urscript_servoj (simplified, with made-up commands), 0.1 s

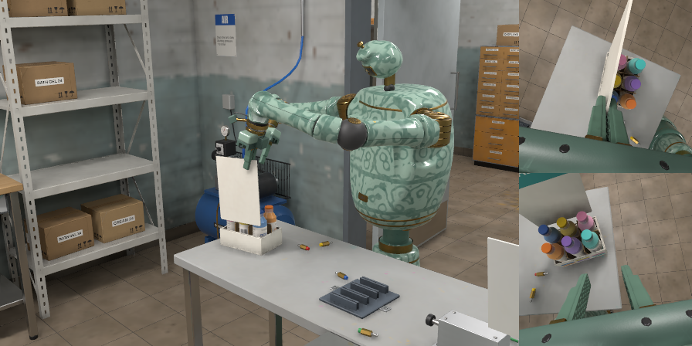R joints 80 61 -65 126 -137 95 10, 469 -214 260, 46 23 -86, 43 -90 0, 44. L joints 97 8 -73 61 -129 108 -42, 589 3 302, 15 -26 -95, -86 -51 0, 2. Torso joints 383. Base. Camera 1245 1675 765, -37 -89 -26, -92 39 -3
right: servoj([1.3878, 1.0578, -1.1285, 2.2068, -2.3838, 1.6538, 0.1663])
right: rq_move(153)
left: servoj([1.6986, 0.1435, -1.2781, 1.0655, -2.2460, 1.8803, -0.7249])
left: rq_move(250)
set_torso([0.383])
set_base([0.000, 0.000, 0.0000])

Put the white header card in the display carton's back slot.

left: servoj([1.6527, 0.1577, -1.2823, 1.1039, -2.2582, 1.8427, -0.6905])
left: rq_move(255)
set_base([0.000, 0.000, -0.0001])
